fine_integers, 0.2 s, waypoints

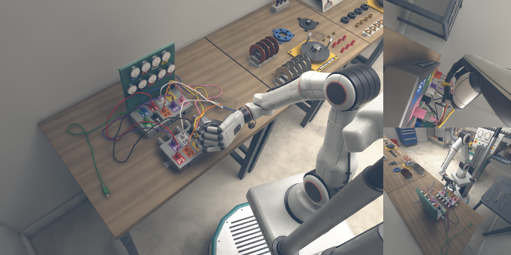R 409 332 107, 43 85 -29, -89 46 3, 0, tips 21 51 155, 28 80 157, 9 64 88, -14 62 78, -32 60 71. Base. Camera -175 574 1059, 54 -21 -82, -30 -95 5
40931,33174,10656,-9911,16671,7722,29,2078,5076,15483,2794,8039,15738,892,6429,8765,-1448,6212,7812,-3183,5995,7117,0,0,0

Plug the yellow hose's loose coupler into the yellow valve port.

41000,33119,8906,-9824,16557,7800,0,2234,6223,14997,2932,6660,14883,890,6415,8793,-1456,6212,7847,-3143,6031,7131,-6,2,-2
